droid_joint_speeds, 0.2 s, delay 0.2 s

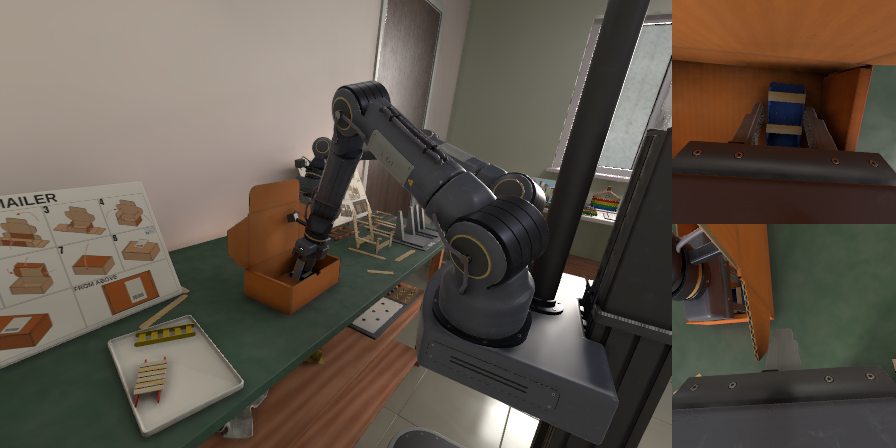R joints 17 68 51 57 -44 71 -66, 632 -87 156, 0 43 -90, 100 0 0, 0. L joints -24 66 -5 86 -49 28 63, 551 5 19, 28 1 -96, 0 -100 0, 48. Torso joints 538. Base. Camera 31 728 461, 48 -82 -30, -85 -53 9

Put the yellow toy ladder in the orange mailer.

[0.00, 0.00, 0.00, -0.01, 0.00, 0.00, 0.00, 1.00, -0.05, -0.58, 0.19, 0.22, 0.20, 0.41, -0.23, 0.57, -0.001, 0.000, 0.000, 0.00]
